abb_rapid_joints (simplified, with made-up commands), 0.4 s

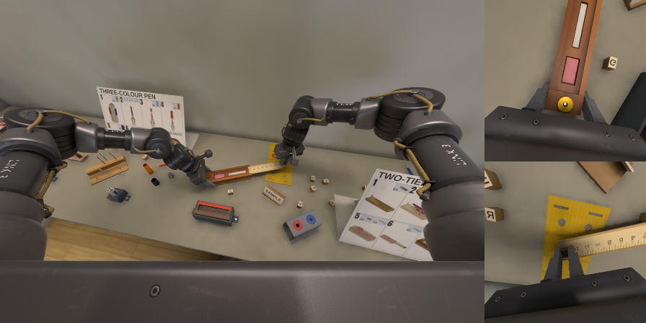R joints 85 22 -109 85 -68 -5 141, 561 -193 51, 5 0 -100, -21 98 -1, 13. L joints 81 35 -116 103 -35 -8 -106, 490 140 23, 9 -43 -90, -98 -21 0, 56. Torso joints 773. Base. Head 0 54. Camera 123 0 659, 59 0 -81, 0 -100 0
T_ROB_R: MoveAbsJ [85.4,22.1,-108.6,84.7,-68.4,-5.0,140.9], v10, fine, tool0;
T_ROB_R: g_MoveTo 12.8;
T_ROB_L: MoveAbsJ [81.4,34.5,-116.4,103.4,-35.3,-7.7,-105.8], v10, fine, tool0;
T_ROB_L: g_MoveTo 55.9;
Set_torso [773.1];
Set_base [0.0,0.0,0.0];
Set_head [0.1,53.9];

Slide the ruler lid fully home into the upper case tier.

T_ROB_R: MoveAbsJ [84.8,17.4,-108.3,83.6,-68.6,-4.7,144.3], v100, fine, tool0;
T_ROB_R: g_MoveTo 6.9;
T_ROB_L: MoveAbsJ [81.1,34.1,-116.4,102.9,-35.1,-7.5,-106.0], v10, fine, tool0;
T_ROB_L: g_MoveTo 45.9;
Set_torso [774.8];
